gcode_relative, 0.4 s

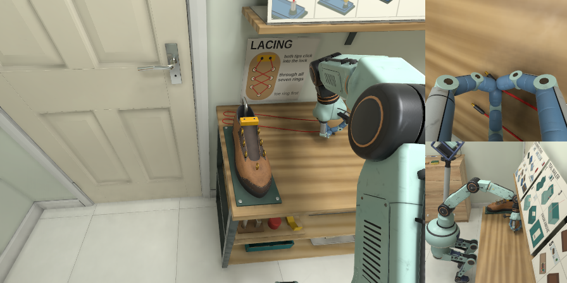R 557 -264 837, -9 -41 -91, 30 86 -42, 2, tips 0 -8 131, 9 4 133, -8 4 133. Base. Head -5 46. Camera 92 203 1305, 70 -6 -72, -8 -100 0

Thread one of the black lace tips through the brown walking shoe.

G91 G1 X-37.4 Y17.6 Z12.6 A13.9 B-11.2 C-17.7 S0.4
